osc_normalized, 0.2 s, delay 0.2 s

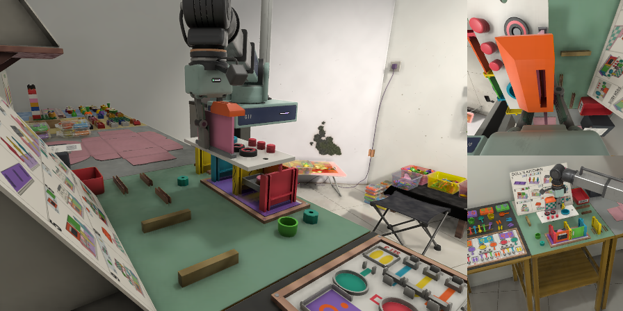R 608 -509 147, 0 0 -100, 1 -100 0, 10. Camera 1064 -766 269, -79 54 -28, 56 83 1

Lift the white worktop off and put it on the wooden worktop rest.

[0.125, -0.237, -0.021, 0.000, 0.000, 0.000, 0.99]
